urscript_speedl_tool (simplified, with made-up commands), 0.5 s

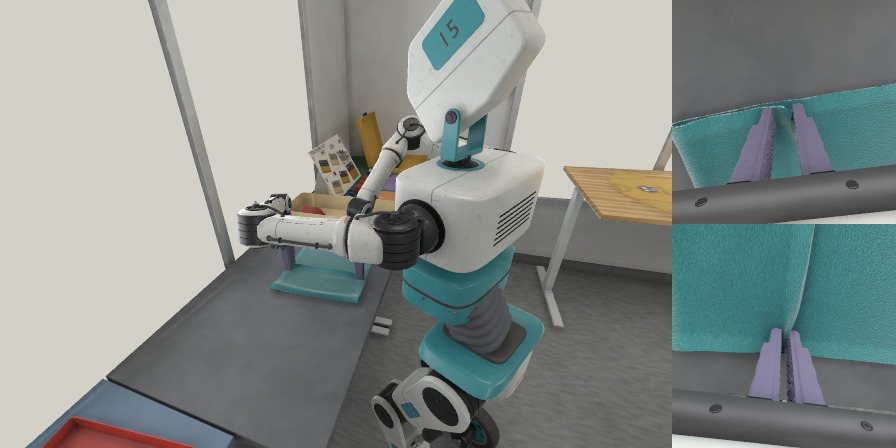R 42 653 840, -1 100 9, 32 -8 94, 7. L -209 653 919, -1 100 9, 32 -8 95, 22. Base. Camera 676, -3 47 88, 100 6 0

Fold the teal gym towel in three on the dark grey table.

right: speedl(in_tool([0.000, 0.037, 0.001, 0.00, 0.00, 0.00]), a=5)
right: rq_move(142)
left: speedl(in_tool([-0.001, 0.037, 0.001, 0.00, 0.00, 0.00]), a=5)
left: rq_move(143)
set_base([0.000, 0.000, 0.000])
